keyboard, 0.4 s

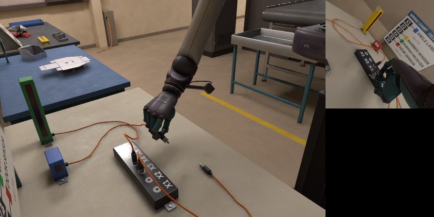R -40 423 599, -25 95 -17, -47 -27 -84, 3, tips 18 34 106, 19 58 108, 7 45 63, -10 43 56, -22 42 51. Base. Camera 501, -3 48 88, 100 6 0

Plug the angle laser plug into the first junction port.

> d9 r7 s40 i4 q8 j13 x2
